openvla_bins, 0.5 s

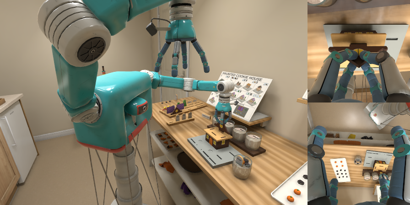R 78 -99 467, 5 94 33, 35 -33 88, 126, tips 0 -73 123, 72 0 123, 0 72 123, -72 0 123. L 403 115 941, 5 95 31, 88 11 -46, 10, tips 0 12 123, 12 0 123, 0 -12 123, -11 0 124. Base. Camera 598, -5 -94 -33

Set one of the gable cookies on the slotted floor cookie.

128 128 128 128 128 128 255 128 128 128 128 128 128 128 128 128 128 128 128 127 129 128 127 129 128 0 128 128 128 128 128 128 128 127 128 128 128 127 128 128 128
